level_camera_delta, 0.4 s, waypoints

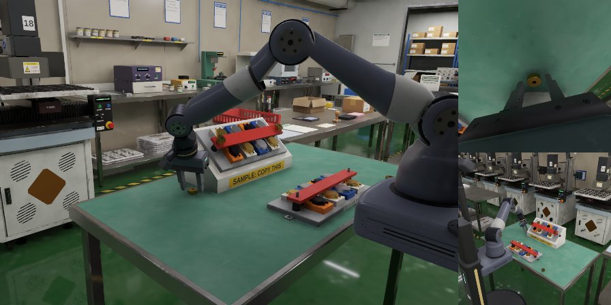R -99 378 981, 10 94 33, -95 0 30, 45. Base. Camera 404, 1 27 96, 100 -3 0

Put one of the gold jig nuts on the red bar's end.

R500508500500500500500 B500500500
